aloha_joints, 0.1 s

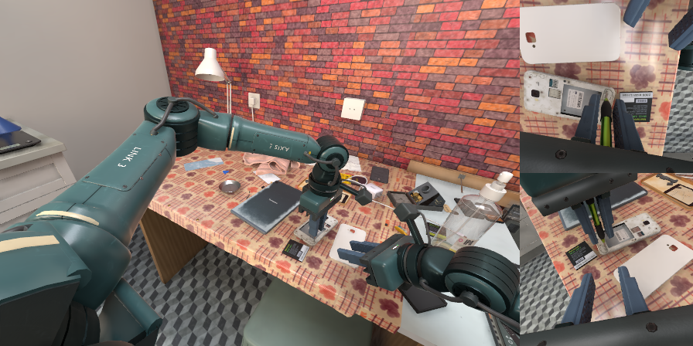R joints 65 29 -75 108 -120 44 11, 472 72 77, 33 75 -58, 92 -40 0, 30. L joints 104 33 -112 89 -78 76 -49, 511 162 59, 1 -1 -100, -98 20 -1, 18. Torso joints 252. Base. Head 35 30. Camera 103 52 454, 71 49 -51, 57 -82 0
[1.810, 0.577, -1.951, 1.552, -1.365, 1.319, -0.859, 0.16, 1.130, 0.513, -1.315, 1.883, -2.088, 0.770, 0.192, 0.27, 0.252, 0.000, 0.000, 0.000, 0.611, 0.532]

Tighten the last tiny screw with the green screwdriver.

[1.818, 0.571, -1.979, 1.547, -1.350, 1.300, -0.350, 0.16, 1.130, 0.512, -1.315, 1.880, -2.087, 0.769, 0.190, 0.27, 0.252, 0.000, 0.000, 0.000, 0.610, 0.532]
